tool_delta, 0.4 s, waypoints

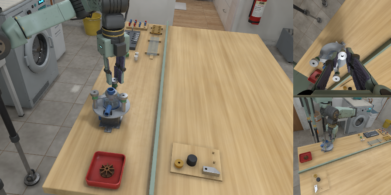R -81 424 658, 0 100 0, 80 0 60, 23. Camera 1413, 4 60 80, 100 -6 0

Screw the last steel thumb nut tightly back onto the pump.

R501501500500500499515
